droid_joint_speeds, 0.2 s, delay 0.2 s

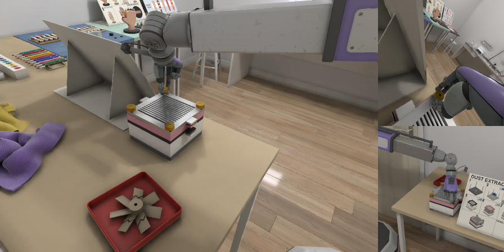R joints -6 81 221 -37 -72 82, 797 -25 879, 0 0 -100, 38 -92 0, 17, tips 16 32 122, 24 62 123, 6 64 123, -8 28 68, -17 30 59. Torso joints 695. Base. Camera 391 517 1216, 40 -71 -58, -85 -52 5

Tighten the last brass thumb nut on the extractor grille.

[0.02, 0.00, -0.028, 0.01, 0.17, -0.21, 0.96, 0.000, -0.080, 0.025, 0.001, 0.046, 0.010, 0.000, 0.050, 0.015, 0.000, 0.001, 0.009, -0.002, -0.006, 0.003, 0.000, 0.000, 0.000, 0.00]
